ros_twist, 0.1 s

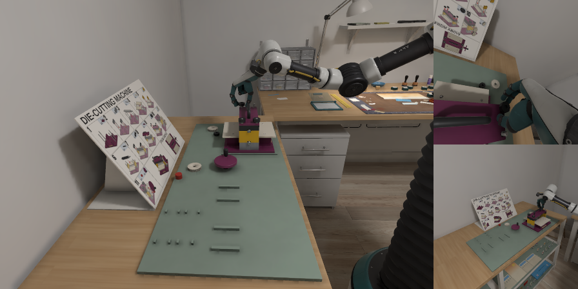R 522 -624 142, -1 -1 -100, 55 -83 0, 31, tips 15 25 124, 24 70 125, 6 71 126, -10 42 59, -22 40 54. Base. Camera 1035 250 455, -37 -82 -44, -90 43 -4

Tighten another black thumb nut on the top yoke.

twist: {linear: {x: 0.001, y: -0.005, z: 0.006}, angular: {x: 0.02, y: -0.03, z: -0.13}}
gripper: {position: 0.030}
thumb: {thumb_x: 0.000, thumb_y: 0.000, thumb_z: 0.000}
index: {index_x: 0.000, index_y: 0.000, index_z: 0.000}
middle: {middle_x: 0.000, middle_y: 0.000, middle_z: 0.000}
ring: {ring_x: 0.000, ring_y: 0.000, ring_z: 0.000}
little: {little_x: 0.000, little_y: 0.000, little_z: 0.000}
cmd_vel: {linear: {x: 0.000, y: 0.000}, angular: {z: 0.00}}
